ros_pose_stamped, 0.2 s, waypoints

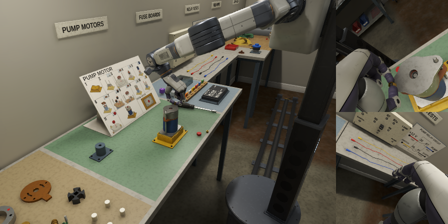R 305 -469 496, 0 0 -100, 100 0 0, 96, tips 15 -12 123, 21 106 124, 4 106 125, -13 107 122, -28 104 102. L 339 474 145, 0 0 -100, 96 27 0, 0, tips 18 -35 107, 19 -55 109, 7 -45 63, -10 -42 56, -22 -41 51. Camera -264 1165 608, 60 -64 -48, -73 -69 0
right_pose: {position: {x: 0.3048, y: -0.4694, z: 0.4964}, orientation: {x: 0.707, y: 0.707, z: 0.000, w: 0.000}}
right_gripper: {position: 0.0960}
right_thumb: {thumb_x: 0.0149, thumb_y: -0.0120, thumb_z: 0.1231}
right_index: {index_x: 0.0211, index_y: 0.1057, index_z: 0.1242}
right_middle: {middle_x: 0.0039, middle_y: 0.1063, middle_z: 0.1253}
right_ring: {ring_x: -0.0126, ring_y: 0.1067, ring_z: 0.1216}
right_little: {little_x: -0.0281, little_y: 0.1044, little_z: 0.1022}
left_pose: {position: {x: 0.3394, y: 0.4741, z: 0.1450}, orientation: {x: 0.604, y: 0.797, z: 0.000, w: 0.001}}
left_gripper: {position: 0.0001}
left_thumb: {thumb_x: 0.0179, thumb_y: -0.0351, thumb_z: 0.1065}
left_index: {index_x: 0.0185, index_y: -0.0554, index_z: 0.1086}
left_middle: {middle_x: 0.0068, middle_y: -0.0451, middle_z: 0.0629}
left_ring: {ring_x: -0.0100, ring_y: -0.0423, ring_z: 0.0561}
left_little: {little_x: -0.0218, little_y: -0.0415, little_z: 0.0512}

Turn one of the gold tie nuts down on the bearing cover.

right_pose: {position: {x: 0.3055, y: -0.4691, z: 0.4960}, orientation: {x: 0.706, y: 0.708, z: 0.000, w: 0.000}}
left_pose: {position: {x: 0.3397, y: 0.4738, z: 0.1450}, orientation: {x: 0.602, y: 0.799, z: 0.000, w: 0.001}}
left_gripper: {position: 0.0000}
left_thumb: {thumb_x: 0.0194, thumb_y: -0.0493, thumb_z: 0.0987}
left_index: {index_x: 0.0216, index_y: -0.0403, index_z: 0.0986}
left_middle: {middle_x: 0.0068, middle_y: -0.0452, middle_z: 0.0629}
left_ring: {ring_x: -0.0101, ring_y: -0.0425, ring_z: 0.0560}
left_little: {little_x: -0.0211, little_y: -0.0405, little_z: 0.0519}
